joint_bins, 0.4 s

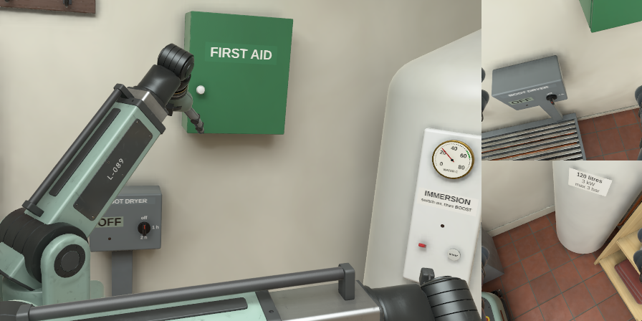R joints 4 96 97 46 -77 17, 648 -40 1085, 35 67 -65, 90 -43 5, 126, tips 0 -75 146, 12 74 147, -12 74 147. L joints 36 136 10 -36 -96 109, 305 536 1344, 6 77 -63, 96 -21 -17, 126, tips 0 75 145, 12 -74 147, -12 -74 146. Torso joints 678. Camera 172 -650 1536, 25 94 -23, 97 -24 6

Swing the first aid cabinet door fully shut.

done
